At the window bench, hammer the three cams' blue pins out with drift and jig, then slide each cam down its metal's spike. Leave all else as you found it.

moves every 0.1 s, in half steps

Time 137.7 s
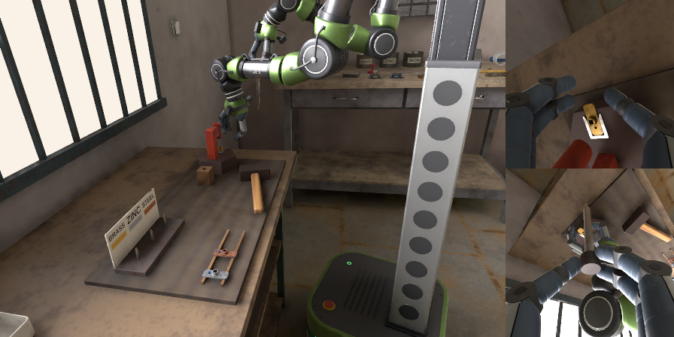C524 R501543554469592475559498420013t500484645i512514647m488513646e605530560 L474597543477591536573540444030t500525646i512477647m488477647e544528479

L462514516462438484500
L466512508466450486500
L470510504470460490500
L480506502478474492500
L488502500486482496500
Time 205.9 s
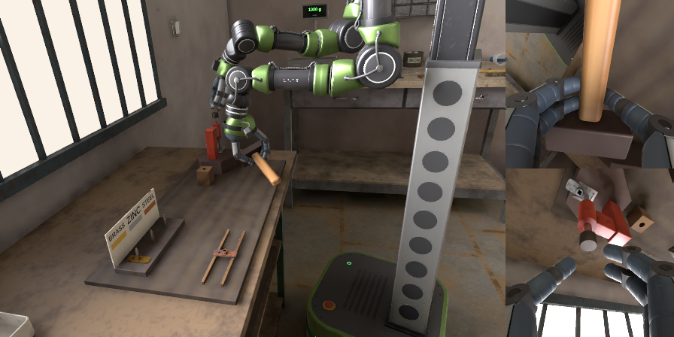C524 R464567530461591485537500407030t500476645i512523646m488523646e575522548 L498599485540591510412542478019t500521644i512484646m488484646e574533463

L492536488498544520500
L488534490498542518500
L488534494500536518500
L492532496500528516500
L496530498500520516500
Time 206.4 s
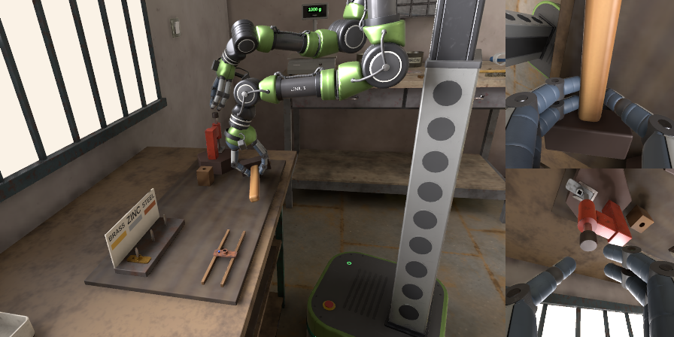C524 R464567530461591485537500407030t500476645i512523646m488523646e575522548 L495609483530595499405530502019t500521644i512484646m488484646e577532462

L498526498500512514500
L500524500502506512500
L502520500502502510500
hold
hold
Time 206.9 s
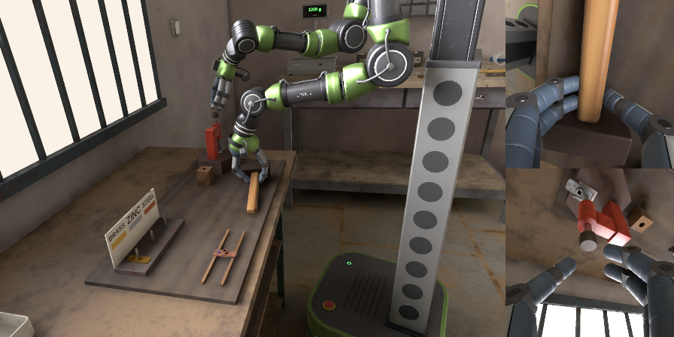C524 R464567530461591485537500407030t500476645i512523646m488523646e575522548 L495614483523597499403523507019t500520644i512483647m488483646e579532461

hold
hold
hold
R502506502 L502502500t500477490i500519492m500519492
R502516502 Lt500492498i500507498m500507498
R502528502 Lt500501500i500499500m500499500
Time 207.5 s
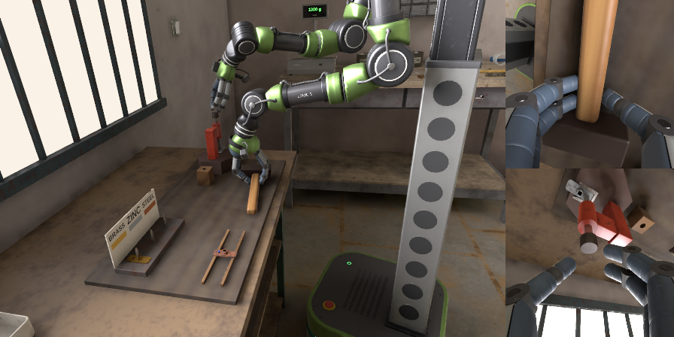C524 R464569530461591484537500407030t500476645i512523646m488523646e575522548 L494615483522597499403522507021t500519644i512481648m488481647e579532461

R502534502500502500500 L502496502t500503500i500499499m500499499
R502534502 Lt500504500i500498499m500498499
R502528502 Lt500504500i500497499m500497499
R502518502 Lt500508501i500490499m500491499
R504508502 Lt500506502i500492500m500492500
